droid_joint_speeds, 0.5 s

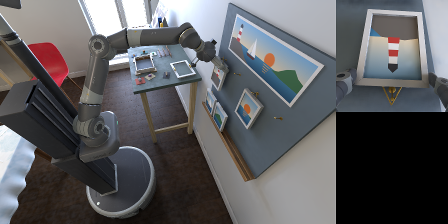R joints -55 40 -75 79 -114 -50 83, 829 99 1137, 74 -3 -67, 4 100 0, 120, tips 0 -72 176, 30 124 157, 0 71 179, -30 124 157. Torso joints 623. Base. Camera 365 -574 1631, 13 64 -76, 96 -27 -6

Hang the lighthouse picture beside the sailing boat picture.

[0.04, 0.03, 0.04, 0.00, 0.03, 0.04, -0.04, 0.31, 0.000, 0.000, 0.000, 0.000, 0.000, 0.000, 0.000, 0.000, 0.000, 0.000, 0.000, 0.000, 0.000, 0.000, 0.000, 0.000]
